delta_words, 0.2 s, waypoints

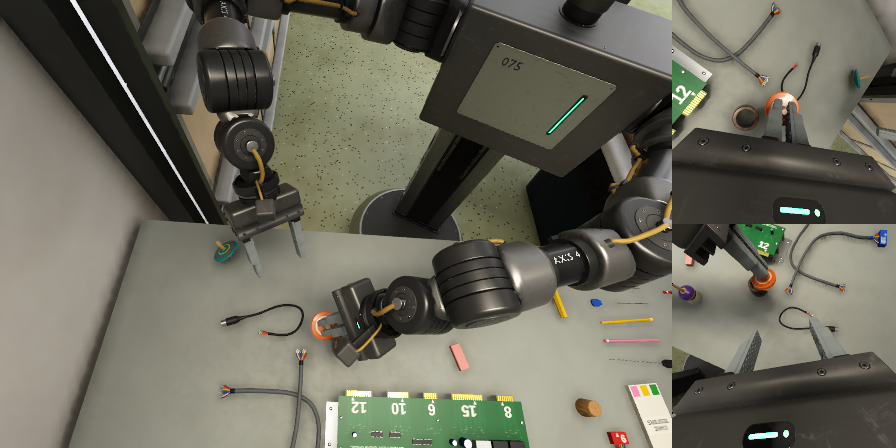R -47 541 189, 24 79 -56, -85 -11 -51, 68. L 40 589 85, -53 85 -1, -40 -24 89, 7. Camera 724, 8 90 43, 100 -9 0

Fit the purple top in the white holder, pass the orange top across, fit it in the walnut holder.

R left 10 away 9 tipaway 0 L right 11 down 14 near 7 tipnear 6 cw 1 tipright 5 close 6
